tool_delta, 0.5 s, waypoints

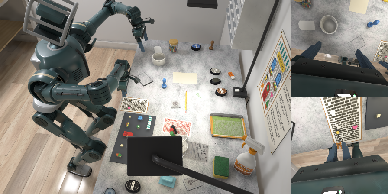R -138 1033 986, -1 100 0, -14 0 -99, 17. L -22 903 1284, 27 96 -5, -17 0 -98, 110. Base. Camera 1086, -1 73 68, 100 2 0

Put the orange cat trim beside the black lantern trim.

R500499538500501500515 L500500500 B500500500
